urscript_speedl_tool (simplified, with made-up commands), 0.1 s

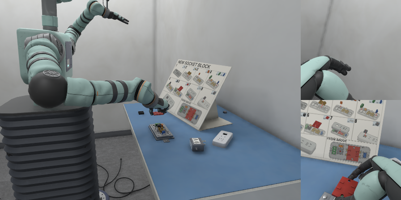R 31 294 824, -14 78 61, 98 1 22, 23, tips 13 14 104, 12 63 105, 6 37 53. L -160 -126 1421, 90 42 -14, -12 -7 -99, 81, tips 13 10 103, 18 -89 104, 3 -89 105. Base. Camera 373, 0 28 96, 100 1 0

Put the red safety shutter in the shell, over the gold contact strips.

right: speedl(in_tool([-0.168, 0.018, -0.001, 0.00, 0.00, 0.00]), a=5)
right: rq_move(229)
right: set_thumb([0.000, 0.000, 0.000])
right: set_index([0.000, 0.000, 0.000])
right: set_middle([0.000, 0.000, 0.000])
left: speedl(in_tool([0.001, 0.003, 0.001, 0.00, 0.00, 0.00]), a=5)
left: rq_move(0)
left: set_thumb([0.000, 0.000, 0.000])
left: set_index([0.000, 0.000, 0.000])
left: set_middle([0.000, 0.000, 0.000])
set_base([0.000, 0.000, 0.00])
